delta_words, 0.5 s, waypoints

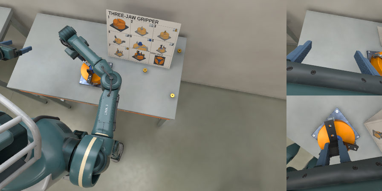R -342 897 467, 0 100 -1, 66 1 75, 21. L -671 840 506, 23 67 71, 95 0 -31, 110. Base. Camera 1079, -1 97 26, 100 1 0

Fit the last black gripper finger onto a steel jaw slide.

R left 1 down 38 tipaway 0 close 21 L right 0 B500500500
